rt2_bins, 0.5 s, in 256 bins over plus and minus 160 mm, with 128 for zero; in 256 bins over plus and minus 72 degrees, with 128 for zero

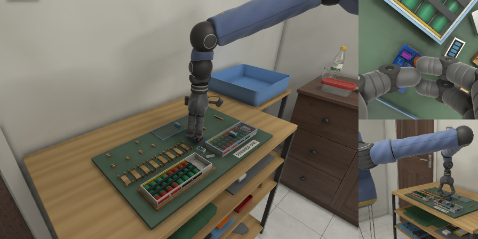R 739 -237 46, -2 4 -100, -52 86 4, 0, tips 0 -8 157, 15 7 159, -15 7 159. Base. Camera 288 308 520, 61 -61 -50, -70 -71 1

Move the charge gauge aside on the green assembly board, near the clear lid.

0 117 137 132 135 121 150 196 128 114 130 128 142 128 128 142 129 128 128 128
